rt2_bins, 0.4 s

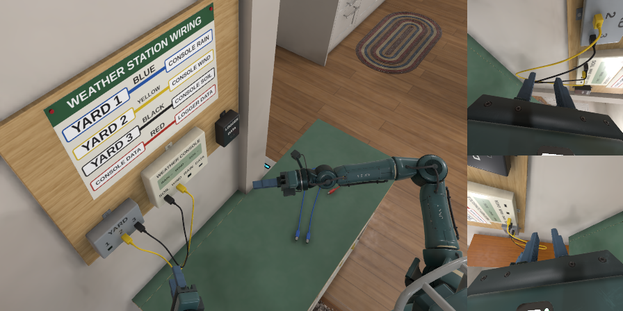R 618 -134 326, 74 66 -13, 22 -41 -88, 26. L 603 236 347, 83 -48 -29, 5 -45 89, 38. Base. Camera 257 415 1304, 39 -48 -79, -78 -63 -1

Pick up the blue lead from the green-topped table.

0 123 62 90 82 108 139 195 119 105 97 162 131 131 168 128 128 128
